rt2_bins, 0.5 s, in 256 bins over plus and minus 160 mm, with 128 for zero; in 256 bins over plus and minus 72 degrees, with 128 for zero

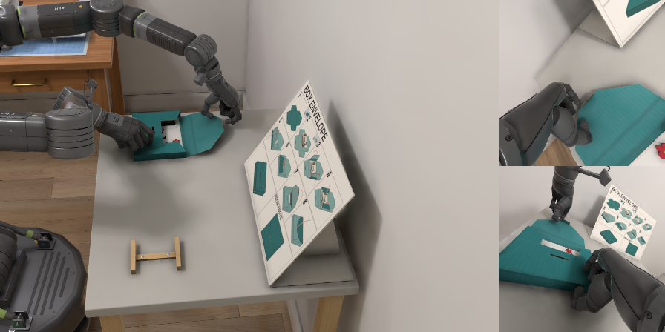R 480 32 17, 32 12 -94, 94 -17 30, 21, tips 16 22 106, 17 72 108, 6 43 74, -10 40 66, -22 39 60. L 695 146 24, -25 -1 -97, -96 12 25, 21, tips 16 -22 106, 17 -72 108, 6 -43 74, -10 -40 66, -21 -39 59. Base. Camera 704 -1261 1042, 5 76 -64, 100 -3 4

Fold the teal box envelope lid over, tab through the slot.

0 128 128 128 128 128 128 197 128 128 128 128 128 128 128 128 128 128 128 128 128 128 128 116 128 119 128 134 128 200 128 128 128 128 128 128 128 128 128 128 128 128 128 128 128 128 128 128
